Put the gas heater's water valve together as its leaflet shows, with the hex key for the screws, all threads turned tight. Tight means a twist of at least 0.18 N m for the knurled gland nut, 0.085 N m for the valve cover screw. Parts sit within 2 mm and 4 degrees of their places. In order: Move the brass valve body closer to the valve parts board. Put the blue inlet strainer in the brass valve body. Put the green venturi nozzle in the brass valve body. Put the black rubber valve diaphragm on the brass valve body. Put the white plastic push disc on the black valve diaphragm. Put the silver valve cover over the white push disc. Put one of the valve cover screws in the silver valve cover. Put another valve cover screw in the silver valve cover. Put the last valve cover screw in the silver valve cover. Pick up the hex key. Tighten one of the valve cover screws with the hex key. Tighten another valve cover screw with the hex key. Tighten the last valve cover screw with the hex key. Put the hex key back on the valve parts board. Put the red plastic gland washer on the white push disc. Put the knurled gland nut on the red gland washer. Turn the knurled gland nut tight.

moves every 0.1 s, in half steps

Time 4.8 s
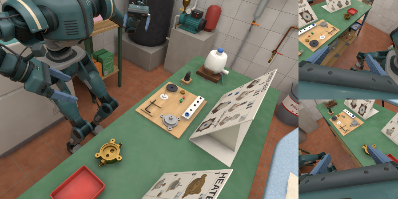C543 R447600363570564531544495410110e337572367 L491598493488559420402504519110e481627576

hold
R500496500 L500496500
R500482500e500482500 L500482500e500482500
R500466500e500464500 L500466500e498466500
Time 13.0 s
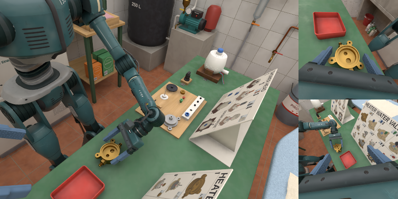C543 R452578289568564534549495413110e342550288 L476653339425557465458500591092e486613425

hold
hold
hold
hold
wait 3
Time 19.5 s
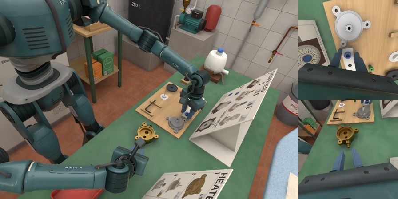C543 R506651341528560575594500465024e417602297 L561655394499600500450500587036e508591446

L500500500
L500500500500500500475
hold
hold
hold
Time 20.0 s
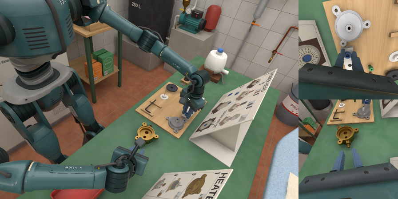C543 R506651341528560575594500465024e417602297 L561655394499600500450500587019e508591446

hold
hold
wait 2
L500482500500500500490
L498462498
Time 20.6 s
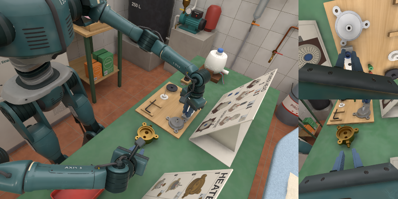C543 R506651341528560575594500465024e417602297 L561653394499600500450500587019e509591447

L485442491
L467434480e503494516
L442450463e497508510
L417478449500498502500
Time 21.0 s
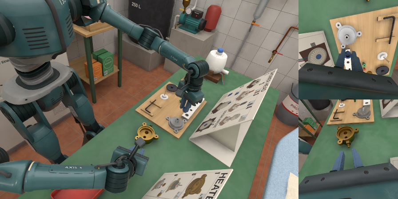C543 R506651341528560575594500465024e417602297 L552642388500600500450500587018e509590450

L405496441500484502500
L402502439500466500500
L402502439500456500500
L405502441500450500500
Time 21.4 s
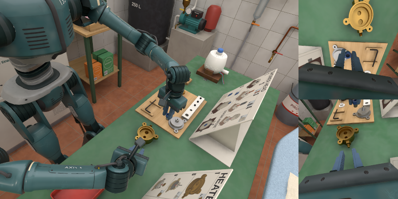C543 R506651341528560575594500465024e417602297 L531641376500600500431500572018e506596447

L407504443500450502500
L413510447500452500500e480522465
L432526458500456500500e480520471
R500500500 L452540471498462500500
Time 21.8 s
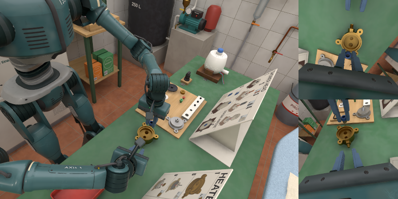C543 R506651341528560575594500465024e417602297 L514645366499600500411499545018e502600440

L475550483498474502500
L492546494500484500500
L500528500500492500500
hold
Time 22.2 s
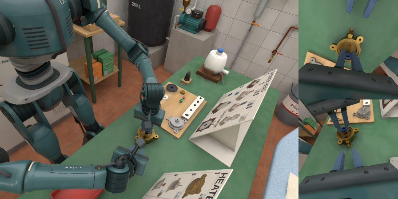C543 R506651341528560575594500465024e417602297 L512653365499600500406499535018e499604438

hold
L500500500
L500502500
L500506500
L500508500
